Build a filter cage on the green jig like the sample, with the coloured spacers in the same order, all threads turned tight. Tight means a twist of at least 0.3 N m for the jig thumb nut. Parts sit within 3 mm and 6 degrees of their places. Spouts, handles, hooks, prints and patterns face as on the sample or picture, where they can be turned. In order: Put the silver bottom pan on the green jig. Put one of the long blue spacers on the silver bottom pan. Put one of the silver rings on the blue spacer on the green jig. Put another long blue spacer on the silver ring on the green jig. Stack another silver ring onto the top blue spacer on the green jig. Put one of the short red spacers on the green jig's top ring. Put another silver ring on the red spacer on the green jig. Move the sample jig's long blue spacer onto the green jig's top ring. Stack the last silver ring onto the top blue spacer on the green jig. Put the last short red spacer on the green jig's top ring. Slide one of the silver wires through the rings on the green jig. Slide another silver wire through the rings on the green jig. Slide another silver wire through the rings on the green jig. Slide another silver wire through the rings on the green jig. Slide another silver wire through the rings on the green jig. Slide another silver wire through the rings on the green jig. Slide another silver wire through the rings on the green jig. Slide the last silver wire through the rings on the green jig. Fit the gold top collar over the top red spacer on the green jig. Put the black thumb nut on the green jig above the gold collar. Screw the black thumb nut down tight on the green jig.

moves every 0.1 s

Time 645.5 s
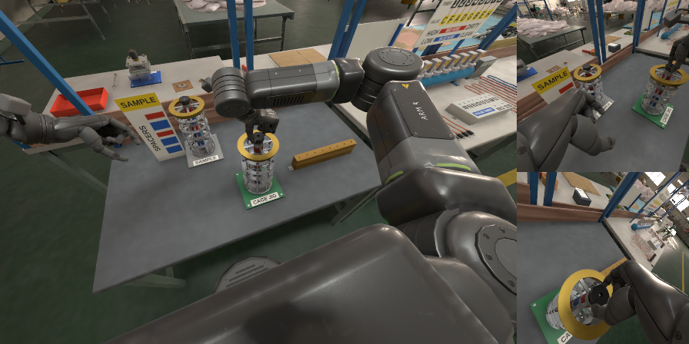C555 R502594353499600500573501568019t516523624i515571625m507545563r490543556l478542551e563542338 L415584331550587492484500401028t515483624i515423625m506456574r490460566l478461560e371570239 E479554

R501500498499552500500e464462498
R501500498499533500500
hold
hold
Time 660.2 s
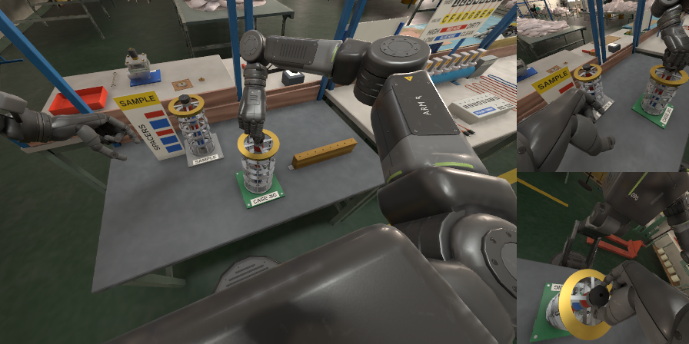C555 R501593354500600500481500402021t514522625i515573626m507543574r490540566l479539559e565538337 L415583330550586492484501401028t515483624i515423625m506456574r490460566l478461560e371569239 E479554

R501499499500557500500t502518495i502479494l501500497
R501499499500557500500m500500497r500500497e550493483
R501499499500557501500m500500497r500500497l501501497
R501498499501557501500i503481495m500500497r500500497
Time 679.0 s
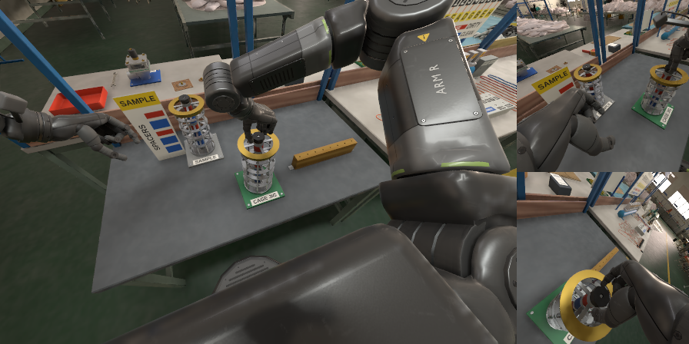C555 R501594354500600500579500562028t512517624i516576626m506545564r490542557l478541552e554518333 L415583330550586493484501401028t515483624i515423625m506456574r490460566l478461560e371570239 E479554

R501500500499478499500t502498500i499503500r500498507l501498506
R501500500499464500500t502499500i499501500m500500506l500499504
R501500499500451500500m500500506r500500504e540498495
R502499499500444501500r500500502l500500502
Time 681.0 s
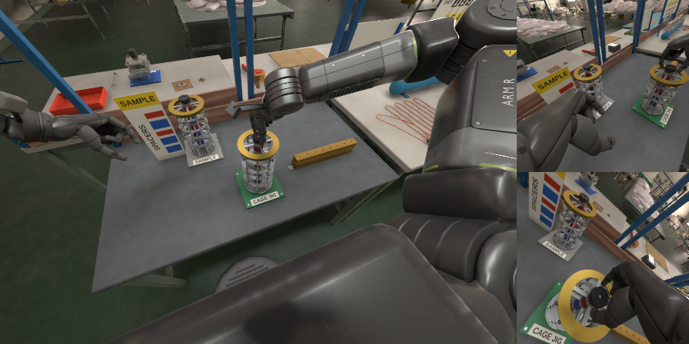C555 R501594354500600499466501594030t515516624i515578626m506544574r490540566l478539559e586522327 L415583331550587492484500401028t515483624i515423625m506456574r490460566l478461560e371570239 E479554

Rt500510500i500489500
R500499499500502500500t500512500i500488500
R500499499500502500500t500501500i500498500
R501499499501503500500t501510498i501491497m500500499r500500499l501500499
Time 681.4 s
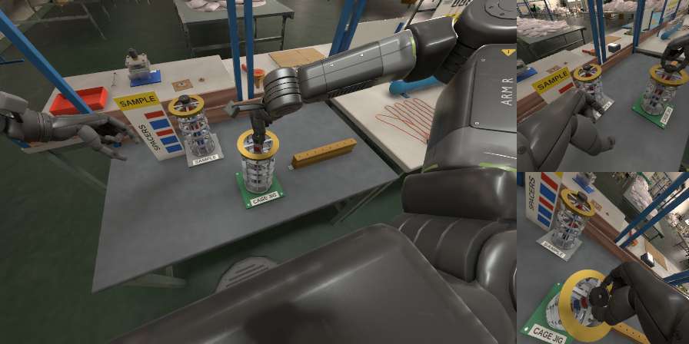C555 R501594354500600499468501595022t514520625i515571626m506544574r490540566l478539559e585521327 L415583331550587493484501401028t515483624i515423625m506456574r490460566l478461560e371570239 E479554

R501499500501504500500t503524493i504477492m500500497r500500497l501501498
R500499500500508500500t505538486i506465485l501500497e492495502
R500499499500512500500m500500497r500500497
R500498499500514500500t505539485i505464484m500500497r500500497l500500498
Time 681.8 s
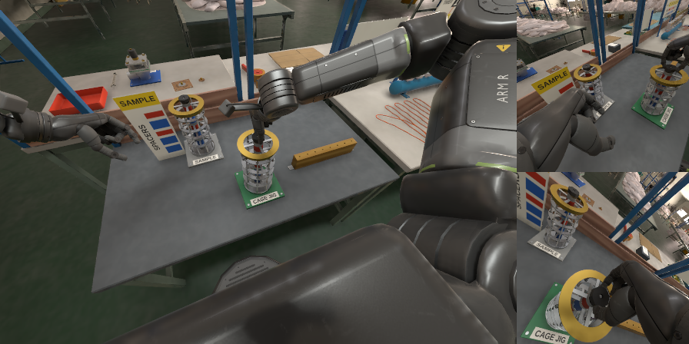C555 R501594354500600500479500598019t511522624i515569625m506544570r490540563l479539556e582520328 L415583331550587492484501401028t515483624i515423625m506456574r490460566l478461560e371570239 E479554

R501498500500514500500t507539485m500500497r500500497l500500498
R502498500500514500500t510539485m500500497r500500497l500501498
R501499499501515500500m500500497r500500497l501501498
R501499499501515500500
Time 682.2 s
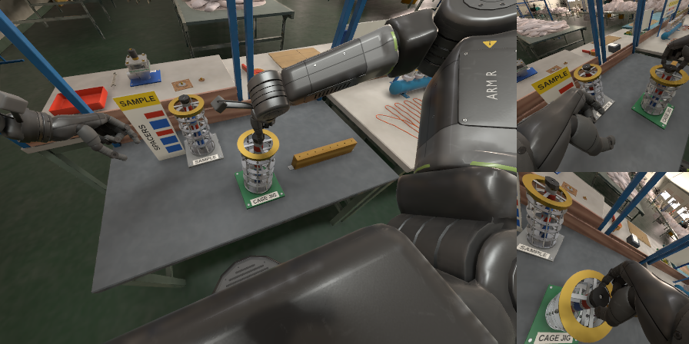C555 R501594354500600500498500600018t508523624i519568625m506544566r490540559l479540554e577519329 L415583331550587492484500401028t515483624i515423625m506456574r490460566l478461560e371570239 E479554

R501499499500515500500t514539484i503465484m500500497r500501498l500501498e484494503
R502499499500515500500
R502498499500514499500t518539484m500501497r500501498l500501498
R502498499500511499500
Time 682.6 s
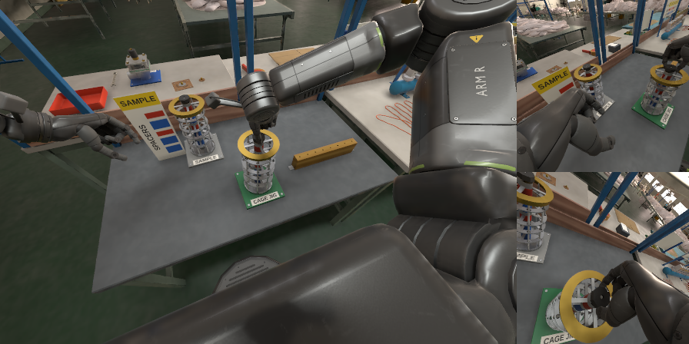C555 R501594354500600500516500599018t506523623i517568625m506545563r490541557l479541552e572518331 L415583330550586492484501401028t515483624i515423625m506456574r490460566l478461560e371570239 E479554

R502498499500508500500t520539484r499501499l500501499
R502498499500507500500
R502498499500506500500t521538484i504466485r499502499
R502499499500499500500
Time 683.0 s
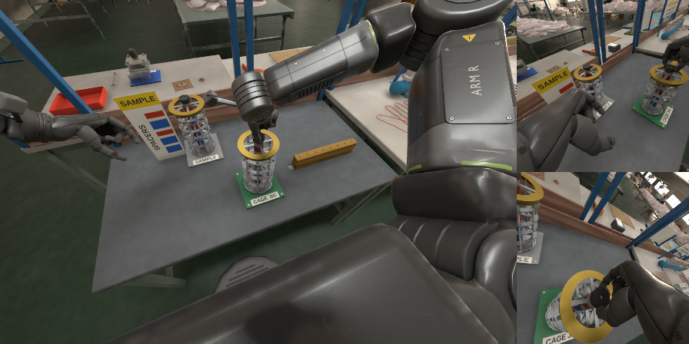C555 R501594354500600500523500597018t506523623i517568625m506545563r490542556l478542551e570518331 L415583330550586492484501401028t515483624i515423625m506456574r490460566l478461560e371570239 E479554

hold
Rt523539484i504467486
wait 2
R502498499t515525493i502479493
Rt503504499i500496499
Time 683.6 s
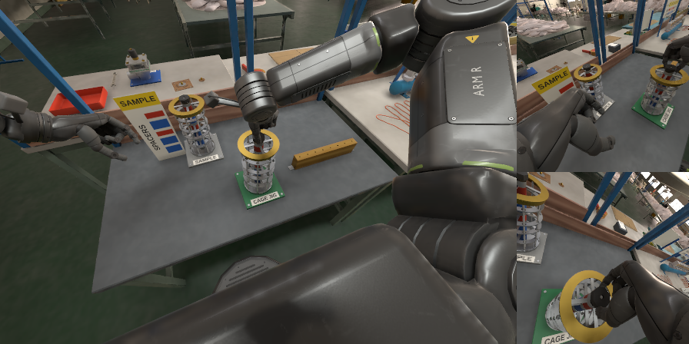C555 R501594354500600500518500598019t507522623i517568625m506545563r490543556l478542551e571518331 L415583330550586492484501401028t515483624i515423625m506456574r490460566l478461560e371570239 E479554

R502497499t500499500i500501500
Rt500498500i499501500
R501496499t501498500i499502500
R501496499t501498500i499502500
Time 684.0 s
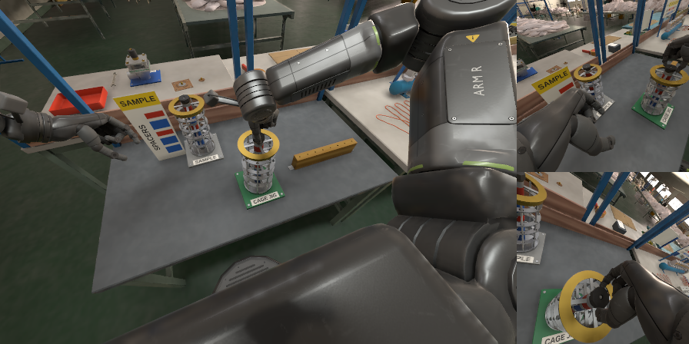C555 R501593354500600500520500598023t506520623i517571625m506545563r490543556l478542551e571518331 L415583330550586492484501401028t515483624i515423625m506456574r490460566l478461560e371570239 E479554

R501496499t504492500i500508500m500499503r500499502l500499502
R501494499t506493501i499511500m500498507r500499504
R502487500t506496501i499509500m500498508r501497505l501498505
R505479500t505500501i499502500m500499507r500499506l500499503
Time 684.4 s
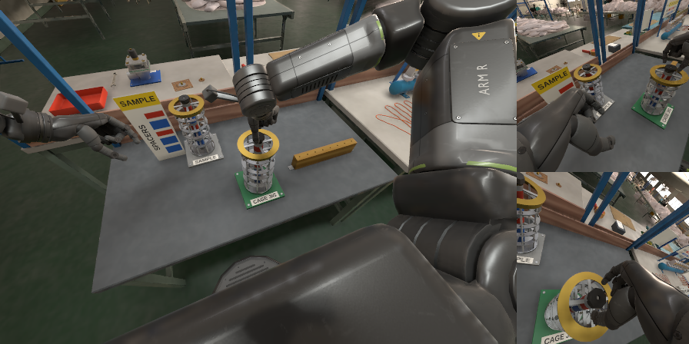C555 R501590354500600500520500598034t512513624i516581625m506543570r490540560l478540555e571517330 L415583330550586492484501401028t515483624i515423625m506456574r490460566l478461560e371570239 E479554

R514475501i499498500m500500505r500500504l501498504
R525475503r500500504l501498503e529493487
R538479506t501501500m500501502r500500502l501499503e541498483
R547483507r500500502e549503479
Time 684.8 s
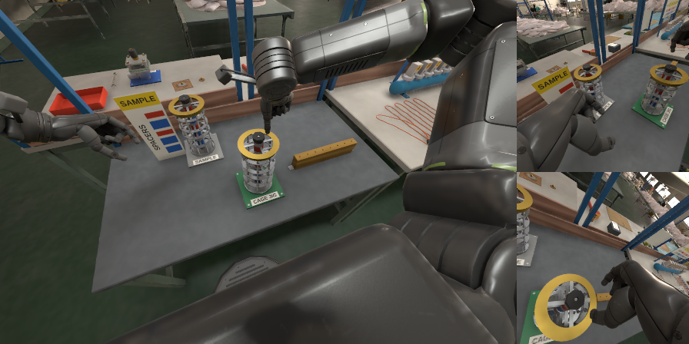C555 R512581356500600500520500598032t514514624i515579625m506543574r490540565l479539558e582514326 L415583330550586493484501401028t515483624i515423625m506456574r490460566l478461560e371570239 E479554

R549487508e549509478
R545489507r500500501l500500501e543511478
R533492505
R520495502
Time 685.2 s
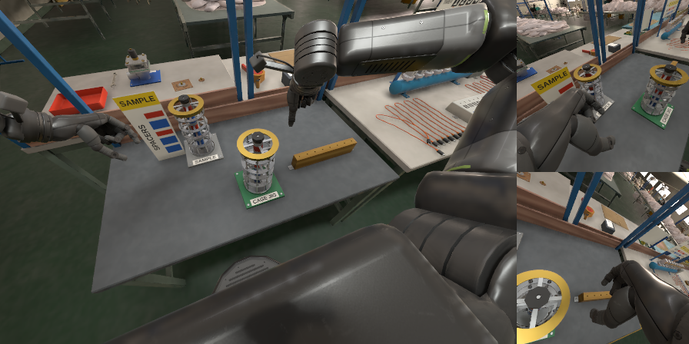C555 R526577359500600500520500598032t515515624i515579625m506544574r490540566l479539559e598518317 L415583331550587492484500401028t515483624i515423625m506456574r490460566l478461560e371570239 E479554

R509497501
hold
hold
R500499499
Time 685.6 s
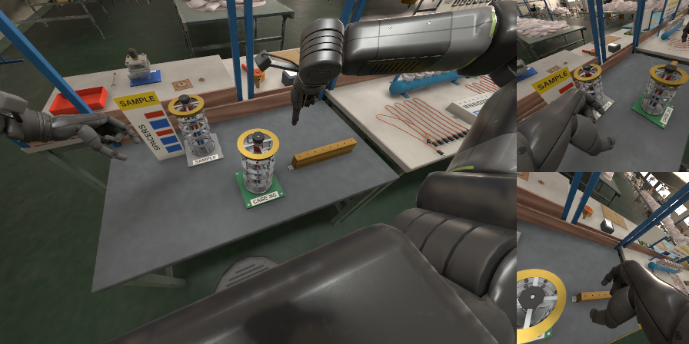C555 R528577359500600500520500598032t515515624i515579625m506544574r490540566l479539559e600519316 L415583331550587492484501401028t515483624i515423625m506456574r490460566l478461560e371570239 E479554

hold
hold
hold
hold
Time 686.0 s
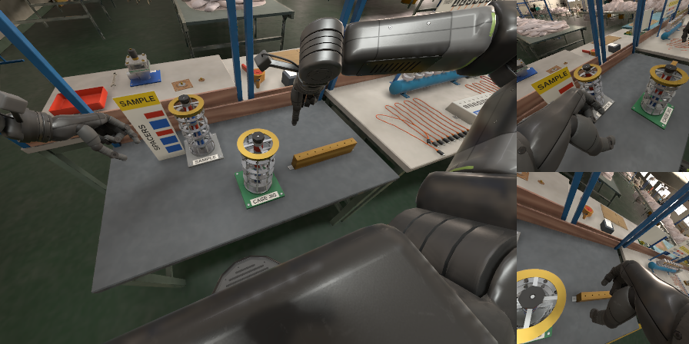C555 R528577359500600500520500598032t515515624i515579625m506544574r490540566l479539559e600519316 L415583331550587492484501401028t515483624i515423625m506456574r490460566l478461560e371570239 E479554

hold
hold
hold
hold
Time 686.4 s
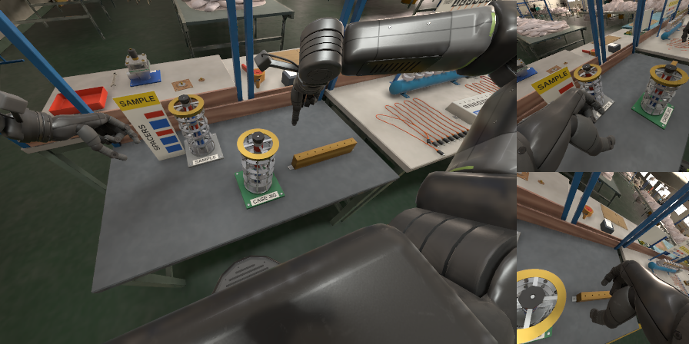C555 R528577359500600500520500598032t515515624i515579625m506544574r490540566l479539559e600519316 L415583331550587492484501401028t515483624i515423625m506456574r490460566l478461560e371570239 E479554

done
